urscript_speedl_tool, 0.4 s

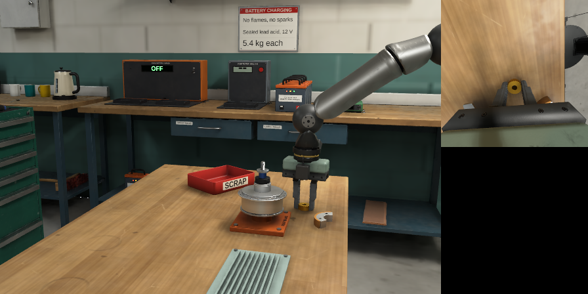R 218 391 1140, 0 100 0, 92 0 -39, 28. Camera 406, 0 21 98, 100 0 0

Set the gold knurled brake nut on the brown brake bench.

speedl(in_tool([0.001, 0.000, 0.004, 0.00, 0.00, 0.00]), a=5)
rq_move(159)
